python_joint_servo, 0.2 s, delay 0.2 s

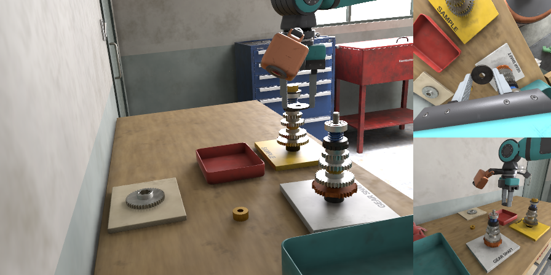R joints -37 -1 95 0 86 -49, 525 350 200, 0 0 -100, -100 8 0, 47. Camera 554 1173 402, 21 -93 -32, -98 -19 -8
arm.servo_j([-0.646, -0.026, 1.659, 0.001, 1.509, -0.848])
arm.gripper.move(0.047)

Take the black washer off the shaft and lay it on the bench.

arm.servo_j([-0.606, -0.013, 1.854, -0.002, 1.298, -0.662])
arm.gripper.move(0.037)
